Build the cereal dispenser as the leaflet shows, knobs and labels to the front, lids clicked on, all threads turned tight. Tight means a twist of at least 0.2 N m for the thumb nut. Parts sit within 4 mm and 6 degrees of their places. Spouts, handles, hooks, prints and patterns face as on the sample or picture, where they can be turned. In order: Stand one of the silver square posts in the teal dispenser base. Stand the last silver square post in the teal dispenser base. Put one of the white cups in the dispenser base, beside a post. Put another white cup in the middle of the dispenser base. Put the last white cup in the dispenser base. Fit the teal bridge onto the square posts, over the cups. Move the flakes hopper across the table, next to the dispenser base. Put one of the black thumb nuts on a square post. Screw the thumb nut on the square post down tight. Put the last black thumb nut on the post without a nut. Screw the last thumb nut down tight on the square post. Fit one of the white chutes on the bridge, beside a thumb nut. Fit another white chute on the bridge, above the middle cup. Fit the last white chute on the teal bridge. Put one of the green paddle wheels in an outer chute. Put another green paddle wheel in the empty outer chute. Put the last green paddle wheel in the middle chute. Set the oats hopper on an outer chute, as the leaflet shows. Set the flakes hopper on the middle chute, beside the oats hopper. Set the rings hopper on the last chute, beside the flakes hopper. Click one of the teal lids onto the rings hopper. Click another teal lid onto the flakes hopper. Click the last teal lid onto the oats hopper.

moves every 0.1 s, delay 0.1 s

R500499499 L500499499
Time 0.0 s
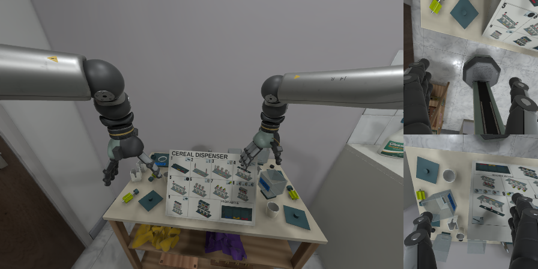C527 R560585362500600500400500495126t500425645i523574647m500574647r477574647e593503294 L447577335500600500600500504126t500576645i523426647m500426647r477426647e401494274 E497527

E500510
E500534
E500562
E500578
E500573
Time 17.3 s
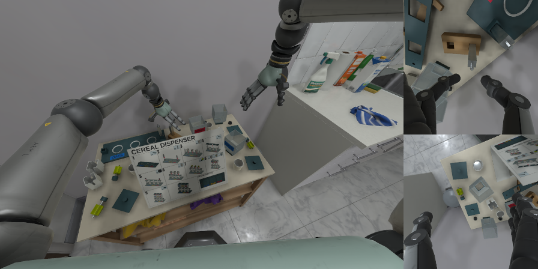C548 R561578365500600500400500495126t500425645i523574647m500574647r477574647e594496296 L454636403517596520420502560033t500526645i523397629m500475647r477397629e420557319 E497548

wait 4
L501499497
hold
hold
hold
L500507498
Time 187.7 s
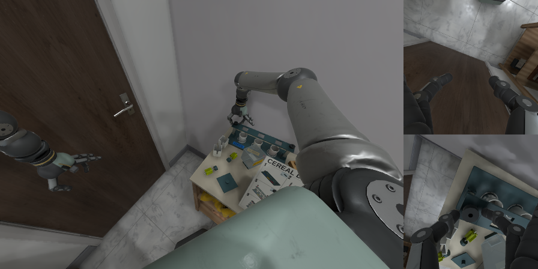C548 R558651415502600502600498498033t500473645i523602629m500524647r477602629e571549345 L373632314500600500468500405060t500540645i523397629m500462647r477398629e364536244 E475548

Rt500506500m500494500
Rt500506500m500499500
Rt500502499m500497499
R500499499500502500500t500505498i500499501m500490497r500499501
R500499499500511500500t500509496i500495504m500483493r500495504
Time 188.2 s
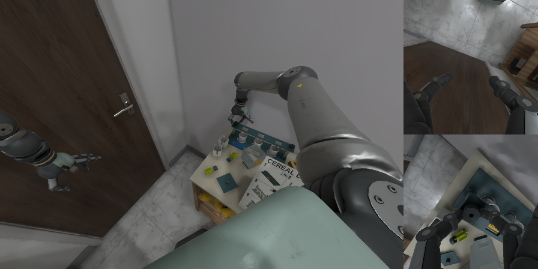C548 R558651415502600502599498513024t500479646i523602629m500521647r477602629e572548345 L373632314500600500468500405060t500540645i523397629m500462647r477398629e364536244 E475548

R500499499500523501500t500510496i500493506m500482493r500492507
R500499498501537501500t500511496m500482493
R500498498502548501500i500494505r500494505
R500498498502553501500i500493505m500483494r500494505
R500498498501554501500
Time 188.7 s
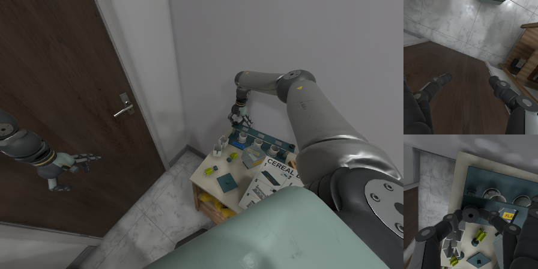C548 R558651415502600502592499462021t500480645i523596635m500519646r477595636e572551345 L373632314500600500468500405060t500540645i523397629m500462647r477398629e364536244 E475548

R500498498501553501500
R500498498501554501500i500496503r500497502
R500499498502554501500i500495503r500497502
R499498498502553500500
R499498497501552501500i500499500r500498501
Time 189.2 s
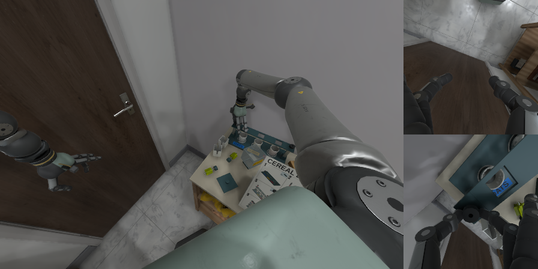C548 R558651415502600502517501401021t500480645i523588641m500519646r477589640e573556344 L373632314500600500468500405060t500540645i523397629m500462647r477398629e364536244 E475548

R499498498501553501500i500499501e492501500
R500498498502553501500i500497501r500499501
R499498498502554501500i500497501r500498501e496499501
R500499498501553501500i500500499
R500498498501553501500i500498501r500500499e492500501
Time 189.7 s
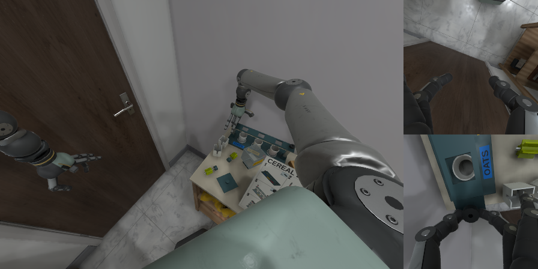C548 R558651415502600502426502433021t500480645i523583643m500518646r477587641e573557344 L373632314500600500468500405060t500540645i523397629m500462647r477398629e364536244 E475548

R500499497502553501500i500495502r500499500
R500498498502553500500r500497501e495501501
R500498498501553501500r500494503
R499498499501553501500e491501501
R500499498502554501500r500495502
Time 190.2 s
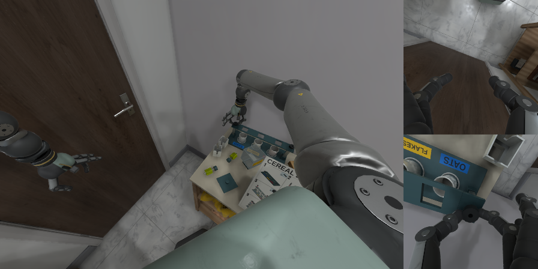C548 R558652415502600501403501525021t500480645i523578645m500518646r477582643e572558345 L373633314500600500468500405060t500540645i523397629m500462647r477398629e364536244 E475548

R500498498502554501500e495501502
R500498498501553501500e490501502
R499498499501551501500
R499498499501543501500e493501500
R499498498501531500500
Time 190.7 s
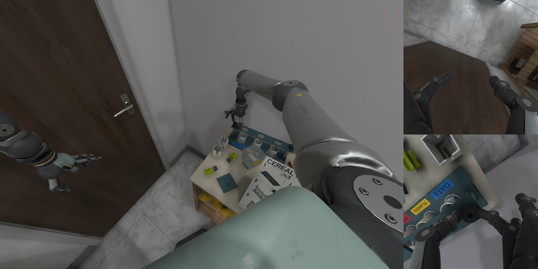C548 R558652415502600501468499595021t500479645i523578645m500518646r477577645e571559345 L373633314500600500468500405060t500540645i523397629m500462647r477398629e363536244 E475548

R499498498501516500500
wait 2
Rt500509497m500488496
Rt500503499m500496499
Rt500499500m500501500
hold
Rt500499500m500501500
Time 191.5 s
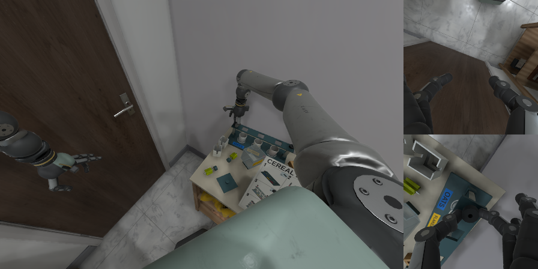C548 R558652415502600501497499600024t500478645i523578645m500519647r477577645e571558345 L373632314500600500468500405060t500540645i523397629m500462647r477398629e364536244 E475548

hold
Rt500497500m500503500
Rt500494500i500508496m500506500r500508496
Ri500514492r500514492
Rt500497500i500514492r500514492
Ri500513492r500516490
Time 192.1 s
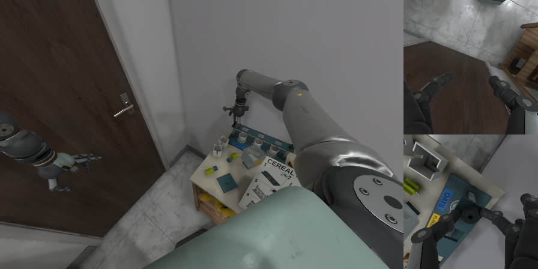C548 R557652415502600502496499600035t500472645i523587640m500525647r477586640e571558345 L373633314500600500468500405060t500540645i523397629m500462647r477398629e364536244 E475548

Ri500510493r500512492
R500499498500499500500i500509493r500509493
R500499498500489500500i500506495r500505496
R500499498500477499500
R500499497499464499500i500502498
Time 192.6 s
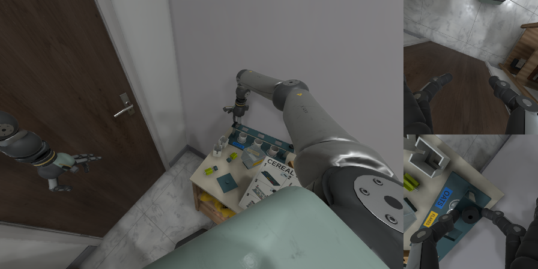C548 R557652415502600502485499599036t500472645i523601630m500526647r477602630e571558345 L373633314500600500468500405060t500540645i523397629m500462647r477398629e364536244 E475548

R500499497499453499500
R500499498499447499500e496491501
R501499497498446499500
R500498497498447499500
R500499497499447499500
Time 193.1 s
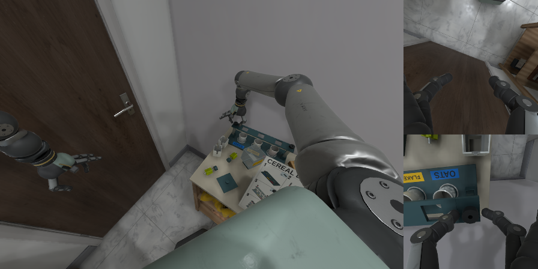C548 R557652415502600501413501549036t500472645i523602629m500526647r477602629e572554345 L373632314500600500468500405060t500540645i523397629m500462647r477398629e364536244 E475548

R500499498499447500500
R501499498498447499500e493502501
R501498499499447499500
R501499498499447499500e496502501
R501499498499447499500
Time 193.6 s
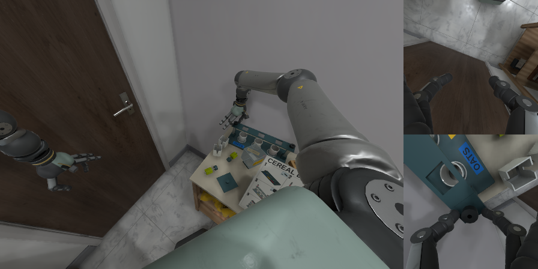C548 R558651415502600502412503453036t500472645i523602629m500526647r477602629e572550345 L373631314500600500468500405060t500540645i523397629m500462647r477398629e364536244 E475548

R501500498499446499500e495504501
R500500498499447499500
R500499498498448499500e495504501
R500498499499446499500m500501500 Le501501502
R501499499499447499500e495505502
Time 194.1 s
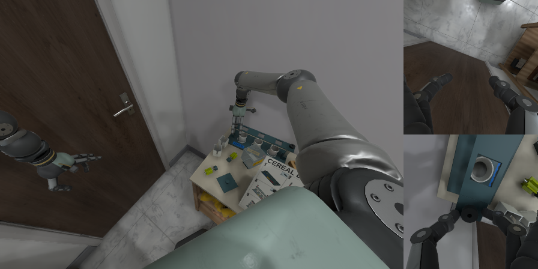C548 R558650415502600501491502400035t500472645i523602629m500525646r477602629e572550345 L373631314500600500468500405060t500540645i523397629m500462647r477398629e364535244 E475548

R501498499499446499500
R502502497498448499500e494507501
R499498500499447499500
R500499498499446499500e496505501
R500497499499447499500
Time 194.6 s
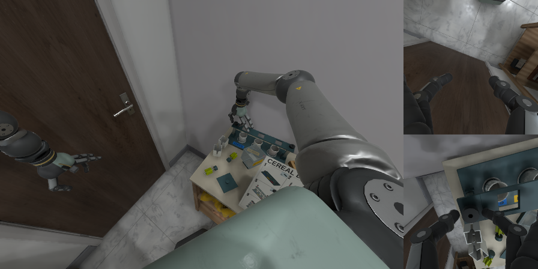C548 R558651415502600502579499439036t500472645i523602629m500526647r477602629e571551345 L373632314500600500468500405060t500540645i523397629m500462647r477398629e364536244 E475548

R501499498499448499500t500503500m500498500e495501501
R499499499499458500500t500506500m500495500
R500500498499469500500
R500499498500483500500t500506500m500495500
Rt500503500m500495500
